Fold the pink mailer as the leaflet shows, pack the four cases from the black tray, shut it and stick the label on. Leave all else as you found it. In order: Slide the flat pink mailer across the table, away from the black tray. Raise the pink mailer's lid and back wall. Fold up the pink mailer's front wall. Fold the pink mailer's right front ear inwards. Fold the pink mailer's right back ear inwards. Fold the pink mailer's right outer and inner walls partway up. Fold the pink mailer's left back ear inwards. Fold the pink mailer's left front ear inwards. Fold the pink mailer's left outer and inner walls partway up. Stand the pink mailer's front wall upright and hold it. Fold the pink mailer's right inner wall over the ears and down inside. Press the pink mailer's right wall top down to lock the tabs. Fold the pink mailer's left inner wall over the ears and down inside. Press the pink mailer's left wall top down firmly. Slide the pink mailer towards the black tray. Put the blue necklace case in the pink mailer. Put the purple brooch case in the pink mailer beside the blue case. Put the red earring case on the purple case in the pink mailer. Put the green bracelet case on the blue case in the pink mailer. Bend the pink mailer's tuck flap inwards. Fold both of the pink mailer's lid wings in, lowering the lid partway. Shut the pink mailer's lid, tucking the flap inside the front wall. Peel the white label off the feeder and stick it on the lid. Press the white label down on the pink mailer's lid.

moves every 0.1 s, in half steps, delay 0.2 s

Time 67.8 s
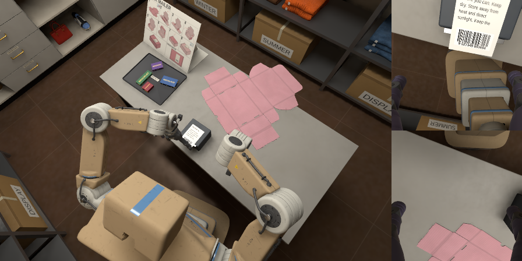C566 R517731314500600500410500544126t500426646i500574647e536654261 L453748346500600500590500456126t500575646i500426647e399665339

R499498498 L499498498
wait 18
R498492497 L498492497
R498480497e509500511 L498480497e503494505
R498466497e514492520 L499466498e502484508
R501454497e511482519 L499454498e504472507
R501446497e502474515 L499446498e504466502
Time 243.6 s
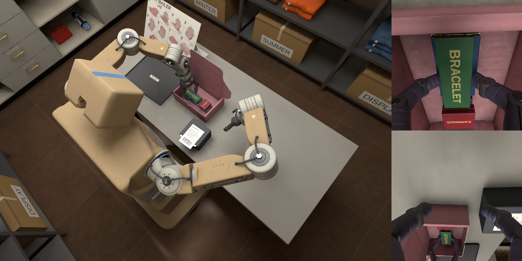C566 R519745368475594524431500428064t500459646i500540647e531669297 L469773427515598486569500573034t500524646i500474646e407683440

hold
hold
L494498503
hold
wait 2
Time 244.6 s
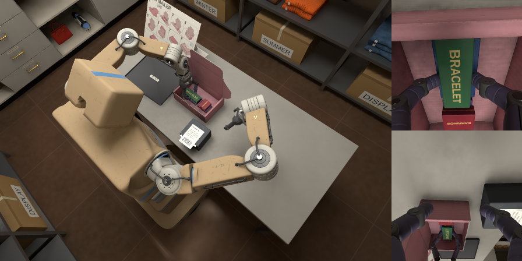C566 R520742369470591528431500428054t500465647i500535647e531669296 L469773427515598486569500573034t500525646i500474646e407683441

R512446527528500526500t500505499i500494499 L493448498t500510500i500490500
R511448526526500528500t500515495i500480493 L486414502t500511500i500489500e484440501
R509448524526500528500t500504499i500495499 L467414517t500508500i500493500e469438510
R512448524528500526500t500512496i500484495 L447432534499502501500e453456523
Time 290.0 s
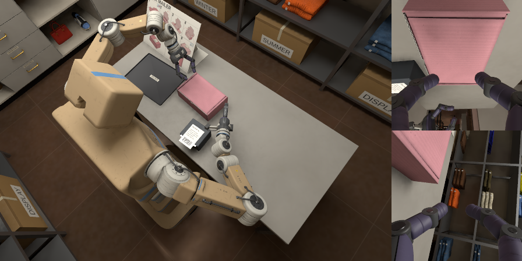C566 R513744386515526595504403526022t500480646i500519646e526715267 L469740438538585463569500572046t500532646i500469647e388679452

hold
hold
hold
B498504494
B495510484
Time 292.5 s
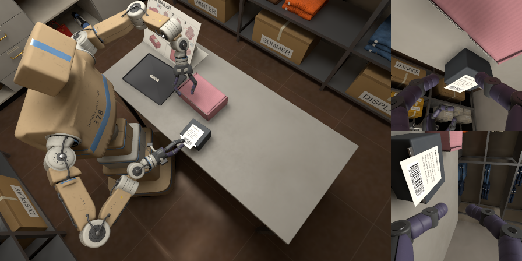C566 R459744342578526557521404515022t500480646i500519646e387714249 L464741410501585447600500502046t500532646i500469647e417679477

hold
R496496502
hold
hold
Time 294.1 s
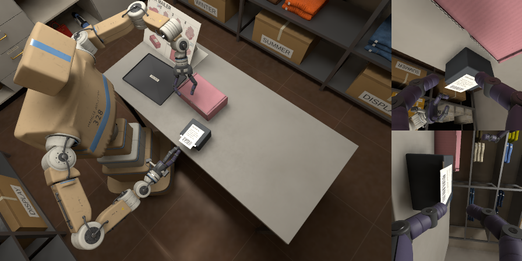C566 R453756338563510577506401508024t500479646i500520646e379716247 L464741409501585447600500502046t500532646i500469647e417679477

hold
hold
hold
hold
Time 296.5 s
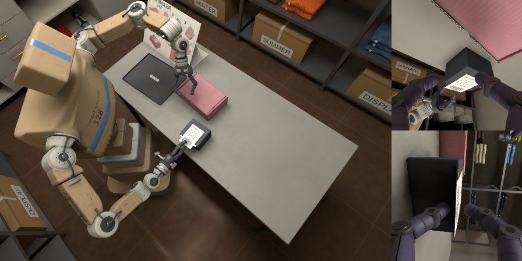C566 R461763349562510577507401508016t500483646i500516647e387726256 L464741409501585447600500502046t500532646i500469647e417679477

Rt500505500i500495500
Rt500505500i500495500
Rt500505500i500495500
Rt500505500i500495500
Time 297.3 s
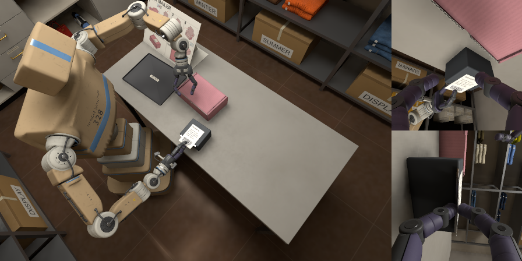C566 R461763349562510577507401508000t500493647i500508647e387726256 L464741409501585447600500502046t500532646i500469647e417679477

R490474492t500521488i500471482
R483464482
R475448471e485458468
R465438465
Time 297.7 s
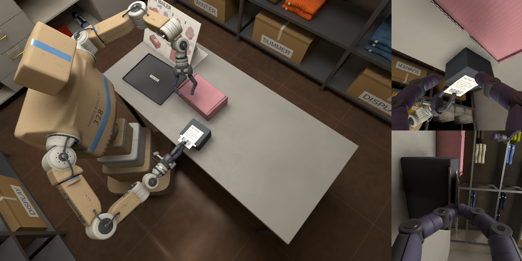C566 R460759347562510577507401508000t500495645i500506646e386724255 L464741409501585447600500502046t500532646i500469647e417679477

R447432473
R434436482
R452460493
R482484499
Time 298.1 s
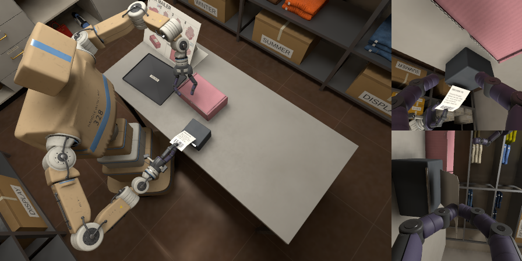C566 R451747341563511577507401508000t500495645i500506646e380714246 L464741409501585447600500502046t500532646i500469647e417679477

hold
hold
R511496540498502500500 Lt500494500i500506500
R524494581498506502500 L498496504500498500500t500497499i500503499
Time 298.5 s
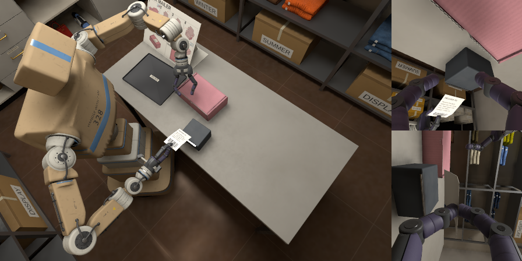C566 R447743340562510577507401508000t500495645i500506646e376710244 L464741409501585447600500502046t500532646i500469647e417679477

R529494599496508502500 L505500520500486500500t500490497i500515496
R529494599496510502500 L513502538500474500500t500495500i500505500
R527494597496510504500e572546576 L515500544502468500500t500497501
R525494597496508504500e570538584 L515500544502468500500t500498502i500501502
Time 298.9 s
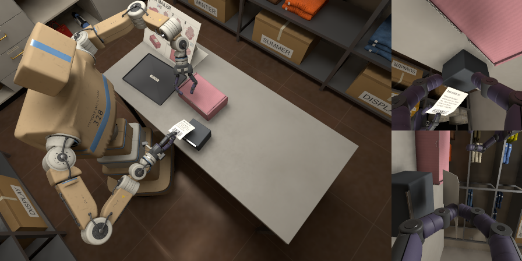C566 R452743356566512574508401509000t500495645i500506646e385719251 L465741412505585447600500509031t500525645i500477645e417680479

R527494595496508502500e564536590 L517502544502468500500t500498500i500501500
R529496595496508502500e557534596 L517502542502468500500t500490497i500514496
R535496595498508502500e553524598 L517500542502466500500t500498500i500502500
R538498589498506502500 L517500542502468500500t500493498i500509497
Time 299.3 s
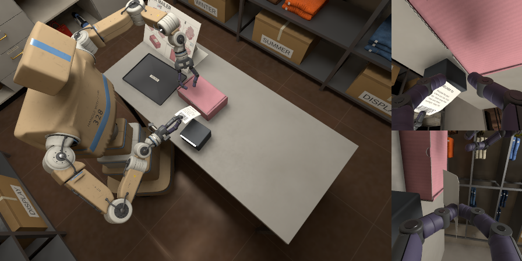C566 R459743377570516570511401511000t500495645i500506646e399728268 L470742422517586451595500533026t500522646i500479646e414681486

R544502585 L517500540502468500500t500503501i500496502
R548504583 L517500540502468500500t500502501
R550504581 L517500540502468500500i500495502
R546504577 L515502536502470500500
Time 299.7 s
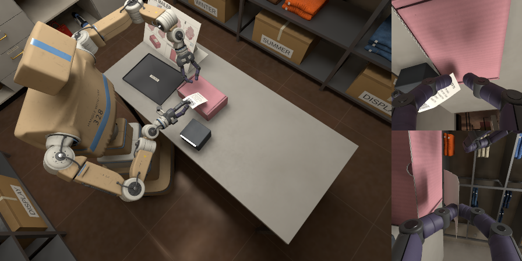C566 R468743397572517567512401512000t500495645i500506646e409733289 L474742431528586457584500555015t500517645i500485645e411682491

R527502547e515490552 L507500522500480500500
R508498512
hold
hold
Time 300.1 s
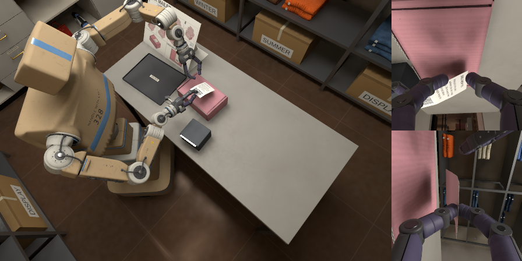C566 R477744410572517567512401512000t500495645i500506646e413732306 L478743438535586463572500569022t500520646i500482646e409683494

hold
hold
R496498498 L498496498
R496500496 L498496496
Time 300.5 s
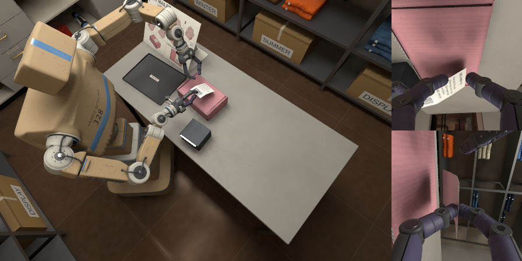C566 R477744410572517567512402512000t500495645i500506646e414731306 L478743438535586463573500569022t500520646i500481646e409683494

hold
hold
hold
R500512498496498506500 L510502484
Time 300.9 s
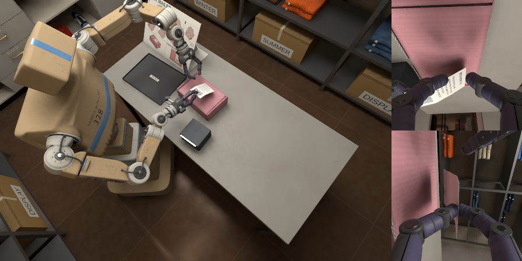C566 R476744410572517567512402512000t500495645i500506646e413732305 L478743438535586463573500569022t500520646i500481646e409683494

R502528500490498512500 L523508471
R504534500486500516500 L527510465502500500500
R504530500484500516500 L525508467
R502524502484500518500 L523510467
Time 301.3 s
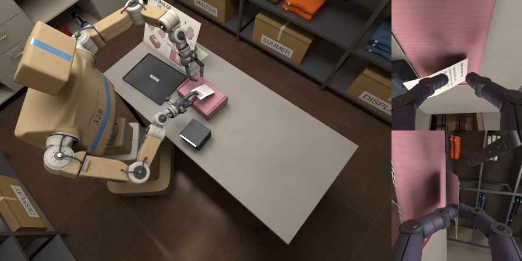C566 R477749410570525567518403517000t500495645i500506646e414731306 L481744434534586463573500569022t500520646i500481646e411684490

R502520502484500518500 L523514469
R500516504484500518500 L521520471
R502514502484500518500 L519526473
R502508502488500514500 L513532478500498500500
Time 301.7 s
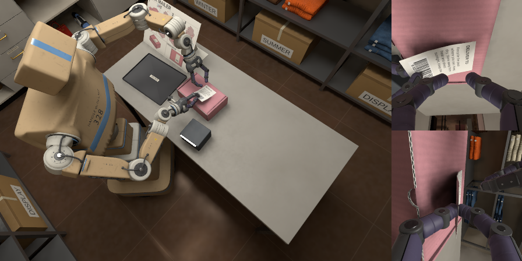C566 R478755410566541563530409529000t500495645i500506646e416729309 L487748427534587464573500569022t500520646i500481646e416684482

R502506500490500510500 L508534484
R500502500494500506500 L502532492
L498524498
L496520498
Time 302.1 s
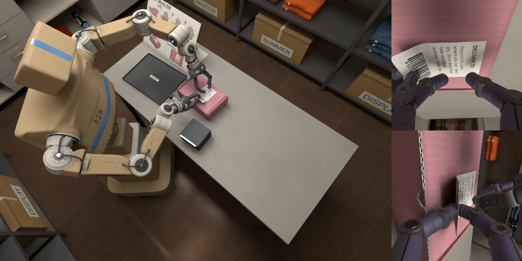C566 R478758411562552559538415536000t500495645i500506646e417726314 L490756423534587464572500569022t500520646i500481646e419688476

L496516498
L498514498
L496518498
hold
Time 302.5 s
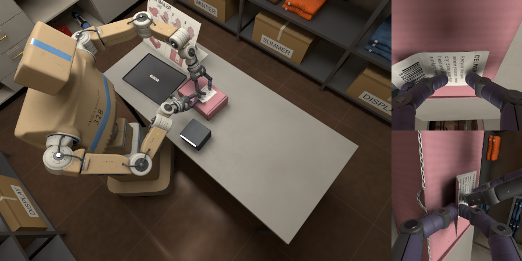C566 R478758411562553558538415536000t500495645i500506646e417726314 L490759423535586464572500569021t500519646i500481646e419691475

Li500500501
Lt500499500i500503500
Lt500496499i500507498
Rt500514493i500478488 Lt500494498i500510497
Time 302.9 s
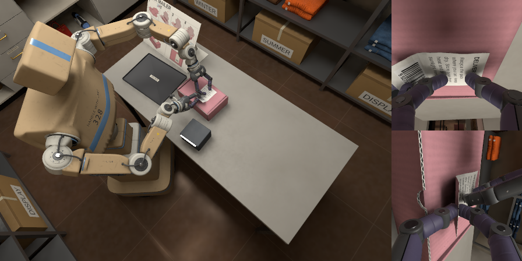C566 R478758411562553558538415536000t500495645i500506646e417726315 L490759423536586464572499569021t500519645i500481646e419691476

R498494500t500505498i500492497 Li500511497
R498492498t500499500i500501500e506490500 Lt500495499i500506498
R498490498t500497500i500503500 L490514496t500504503i500492503
R498490498t500495500i500505500 Lt500505503
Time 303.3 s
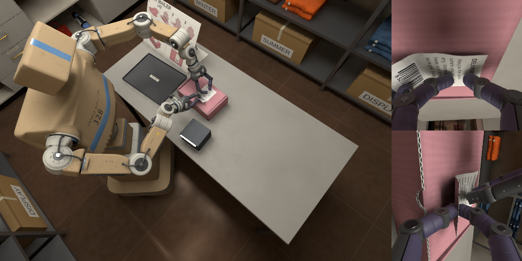C566 R479758411562553558538415536000t500495645i500506646e417726315 L491760424536586464572499570009t500516644i500490643e419691475

R496488498t500486500i500513500
R496488498t500486499 Lt500506503i500493502
R496490498t500488498 Lt500506503i500493502
R496492496t500494498 Li500492503
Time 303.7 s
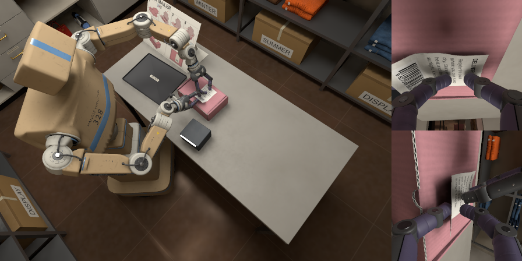C566 R479756411562553559538415536015t500483647i500514646e418724314 L491759424536586464572499569015t500517644i500486645e419691476

R496492496 Lt500507504i500492503
Rt500500499 Lt500508504i500492503
Rt500502499 Li500491503
Rt500504500 Lt500509503
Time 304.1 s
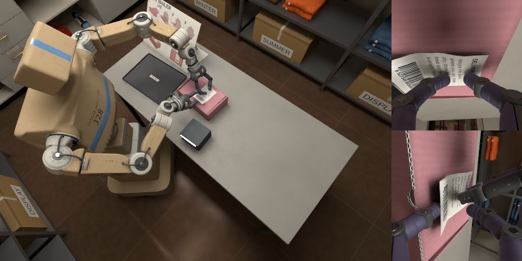C566 R479755412562552559538415536031t500473645i500520646e418724315 L491759424536586464572499569017t500517645i500484645e419691476

R496498496t500505500 Lt500509503i500492503
Rt500505500 Li500492503
Rt500505500 Lt500510503i500491503
R496498496
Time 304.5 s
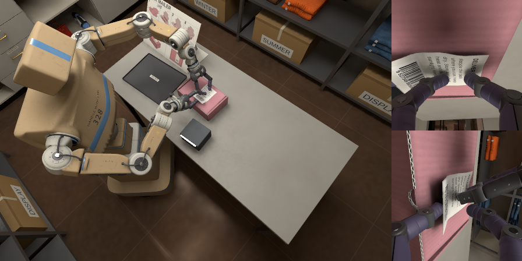C566 R479755411562552559538415536027t500476646i500520646e418724314 L491759424536586464572499569019t500518646i500482646e419691476

R494498494t500503500
R490498490 Lt500511503
R488496488 Li500490503
R484494486
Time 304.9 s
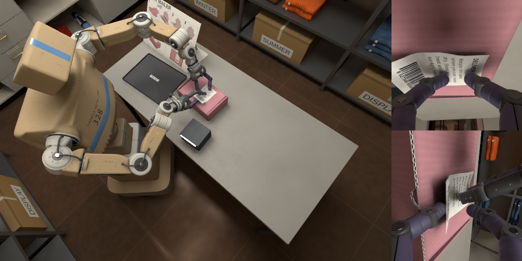C566 R478755411562552559538415536025t500479647i500520646e418724314 L491759423536586464572499569019t500518646i500482646e419691475

R483494482t500504498 Lt500512503
R484494486
hold
Lt500508502i500497502
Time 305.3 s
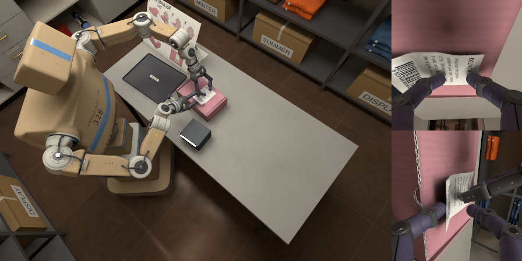C566 R476755409562552559538415536025t500479647i500520646e418725312 L491759423535586463572500569028t500521647i500477647e419691475

Lt500507502i500498502
Rt500499500 Li500499502
R500498498t500498501 Lt500505502i500499502
R498498498 Li500500502
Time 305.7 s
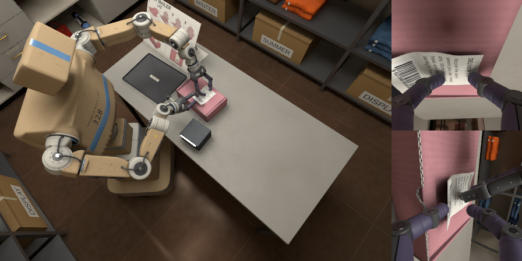C566 R475755408562552559538415536022t500482645i500520646e418725311 L490759423535586463572500569029t500523647i500477647e419691475

R494496494 Li500500501
R488494490 Lt500504501i500501501
R484490486 Lt500503501
R482484484 Lt500502501i500502501
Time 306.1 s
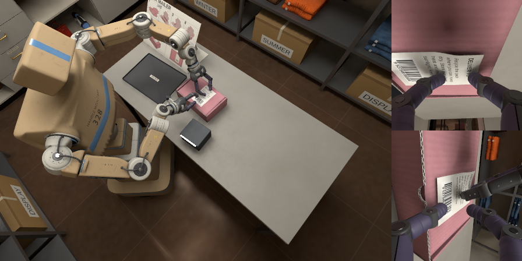C566 R474755407562552559538415536024t500480646i500520646e418726310 L490759423535586463572500569029t500523647i500478648e419691475

R482480486 Li500502500
R482480488 Lt500501500i500503500
R490486492 Lt500501500i500504500
Lt500499500
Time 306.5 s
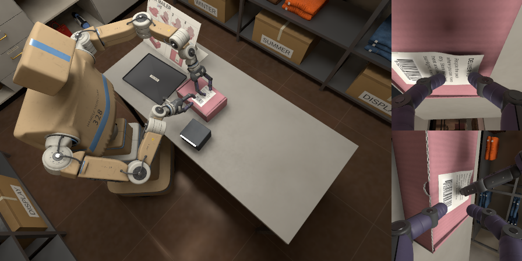C566 R471751404562552559538415536024t500480646i500520646e417726307 L490759423535586463572500569028t500522647i500478648e419691475

Li500505500
hold
Lt500498500i500506499
Rt500502500 Li500507499
R500486500496500506500t500505500i500496500 Lt500497500i500508499
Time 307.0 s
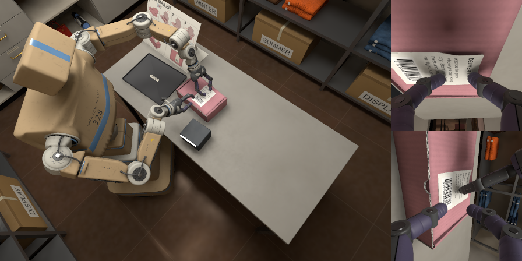C566 R470750403562553559538415536024t500480646i500520646e417726306 L490759423535586463572500569028t500522647i500478647e419691475

R500466498488502514500t500505500
R510464506482502517500t500505500i500496500 Lt500496500i500508499
R525476521479502519500t500505500i500496500 Lt500496499i500508499
R529498527481500519500t500505500i500496500
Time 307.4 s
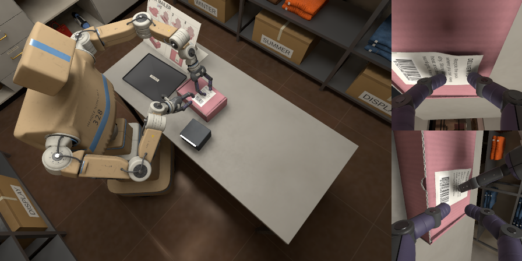C566 R471746403559559555543419541016t500484646i500517646e419723309 L491759423536586463572500569025t500521647i500480647e419691475

R525516527484500518500t500505500i500496500
R517532518490500512500t500505500i500496500 Li500505499
R512540510t500505500i500496500 Lt500496499
R506540504t500504500i500496500
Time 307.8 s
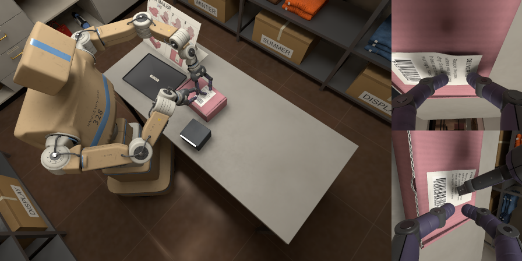C566 R476748408550573547553432550006t500490646i500513646e422711325 L491759423536586463572500569022t500521646i500482647e419691475

R500536500500500500500t500503500i500496500
R498530498i500496500 Li500503500
R498524498i500495500
R498522498i500497500 Li500502500
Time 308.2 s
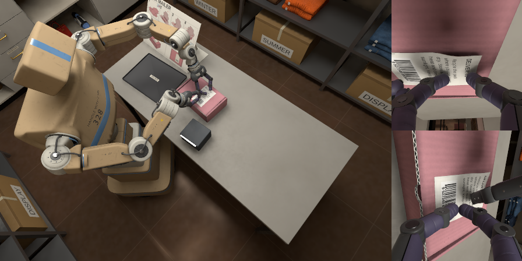C566 R478757409549574546554433551000t500495646i500510647e421713327 L491759423536586463572499569021t500520646i500483646e419691475

R498518498t500507497i500491496
R498518498t500512494i500479489e500500500 Li500501500
R498518498 Lt500497500i500498501
R500516500t500515491i500468481 Lt500497500
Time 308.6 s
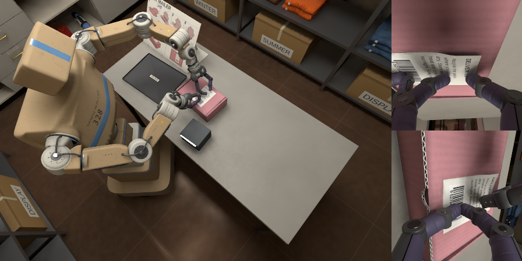C566 R478761409549574546554433550000t500499644i500510648e420716326 L491759423536586464572499569018t500519646i500484646e419692475

Rt500513491i500468480 Li500497500
Rt500511492i500469481 Li500498500
Rt500504496i500478488
R498498500500500500500t500497500i500488494 L498498500500500500500
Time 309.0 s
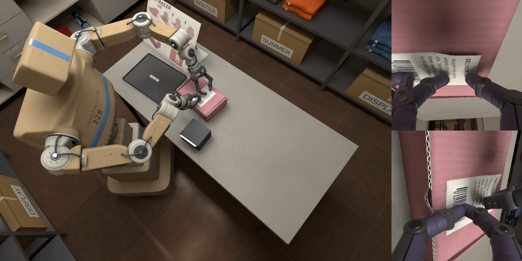C566 R477762409549574546554432550000t500503642i500511647e420716326 L491759423537586464572498569020t500519646i500482647e419692475

Rt500492503i500495499
Ri500496499 Lt500499501
Rt500494502 Lt500501501
Ri500496499
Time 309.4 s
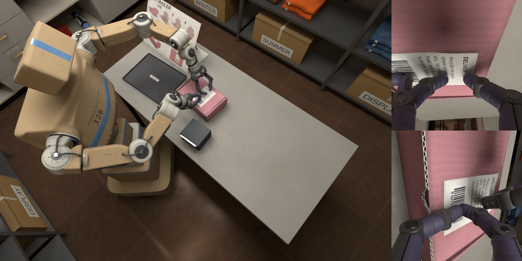C566 R478761410549574546554432550000t500499641i500511647e420716326 L492759424537586464572498569019t500516645i500481647e419691476

Rt500496501i500494497 Lt500502500
R496508498t500504498i500482491 L492506498500500502500
R496514496498500502500t500510493i500473483 L488516498500500506500t500503500
R496516496t500510493i500473483 L486518500
Rt500503498i500482491 L488518500500500506500
Rt500495502i500492497 Lt500500501
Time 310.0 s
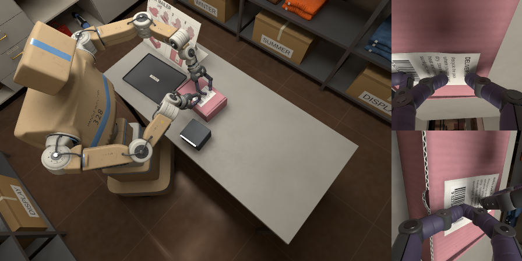C566 R478762410549574546554433551000t500501640i500510646e420715326 L491759423536586464572499569021t500519646i500481647e419692475

Rt500490504i500499500
Rt500490504i500499501
R496512498i500499500
hold
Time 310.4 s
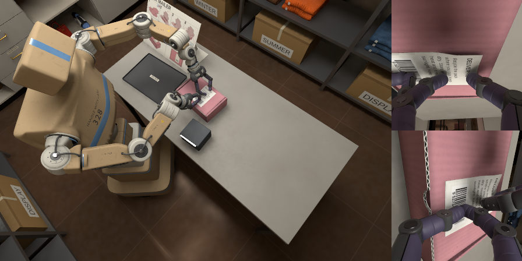C566 R478762410548575546555434551000t500501639i500511646e420715327 L491759423536586464572499569022t500520646i500481647e419692475

Ri500497499 Lt500500501
hold
hold
hold
Lt500499502
hold
hold
Rt500492504 Lt500500501
Ri500496499
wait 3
L490514502
L488510504t500501500
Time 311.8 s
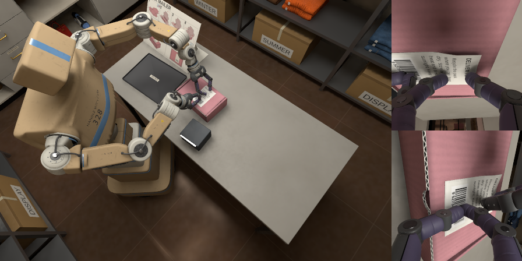C566 R478762410548575545555434551000t500501639i500512647e420715327 L491759423537586464572498569021t500519647i500481647e419692475

L488504506
L488498506
L492488504
L494478502
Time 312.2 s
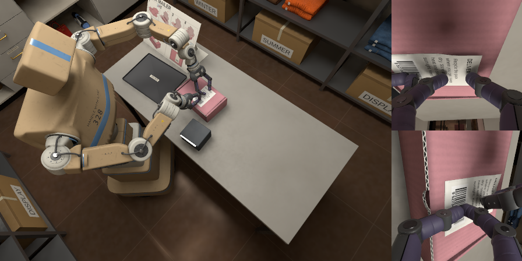C566 R478762410548575545555434551000t500501639i500512647e420715327 L490759424535586464572499569022t500519646i500481647e419691476

hold
L496490500
Rt500493504
hold
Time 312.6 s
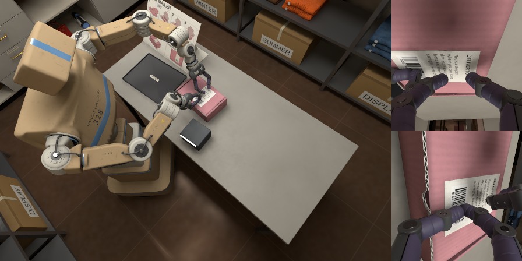C566 R478762410548575545555434551000t500501639i500512647e420715327 L489757424534587464572500569022t500520646i500481647e418690477

L498500496
L498504488500502500500
L500510484
L500512488500502500500
